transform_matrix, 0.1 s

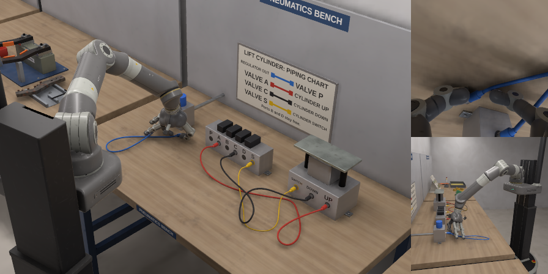R 775 164 8, 32 13 -94, -23 97 6, 29, tips 0 -27 158, 30 125 157, 0 25 160, -30 125 157. Base. Camera -958 -1121 1401, 70 46 -54, 55 -84 0
matrix: -0.920 -0.230 0.318 0.775 -0.197 0.971 0.133 0.164 -0.339 0.060 -0.939 0.008; gripper: 0.029; thumb: 0.000 -0.027 0.158; index: 0.030 0.125 0.157; middle: 0.000 0.025 0.160; ring: -0.030 0.125 0.157
base: 0.000 0.000 0.000

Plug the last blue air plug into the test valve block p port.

matrix: -0.922 -0.222 0.316 0.775 -0.193 0.974 0.119 0.161 -0.334 0.049 -0.941 0.008; gripper: 0.028; thumb: 0.000 -0.026 0.158; middle: 0.000 0.024 0.160
